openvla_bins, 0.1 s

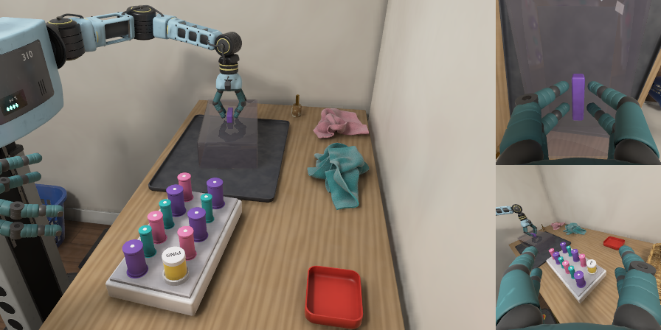R -314 42 613, 78 -9 61, 54 57 -61, 112, tips 19 -66 131, 19 66 131, -19 66 131, -19 -66 131. L -60 -175 1334, 0 89 46, -100 -1 2, 25, tips 19 21 131, 19 -21 131, -19 -21 131, -19 21 131. Base. Camera 682, -1 -85 -53

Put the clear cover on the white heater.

128 128 128 128 128 128 255 128 128 128 128 128 128 128 128 128 128 128 128 128 128 128 128 128 128 23 128 122 125 128 138 125 128 137 125 128 118 125 128 128 128
